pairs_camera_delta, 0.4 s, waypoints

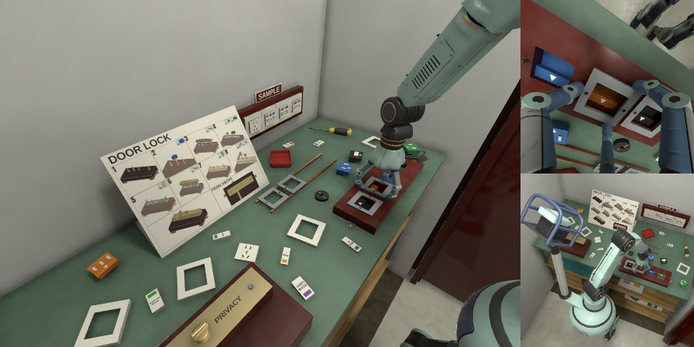R 376 39 746, 6 80 60, -71 45 -53, 81, tips 0 -46 146, 43 25 147, -43 25 147. Base. Camera 547, -6 -80 -60

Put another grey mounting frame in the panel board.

position x=+0 y=+3 z=+2 grip=+5 thumb thumb_x=+0 thumb_y=-4 thumb_z=+0 index index_x=+3 index_y=+2 index_z=+0 middle middle_x=-3 middle_y=+1 middle_z=+0
